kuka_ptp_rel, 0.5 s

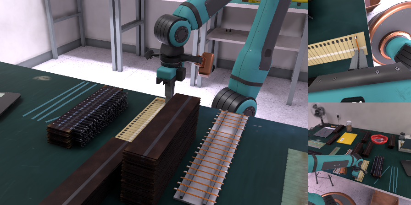R joints 34 -23 141 0 62 -121, 323 -180 15, 0 0 -100, -100 6 0, 2. Camera 1165 100 470, -82 -33 -47, -37 93 1

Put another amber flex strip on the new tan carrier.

PTP_REL {A1 0.00, A2 -0.29, A3 -0.46, A4 0.00, A5 0.75, A6 0.00}
GRIP(10.1)
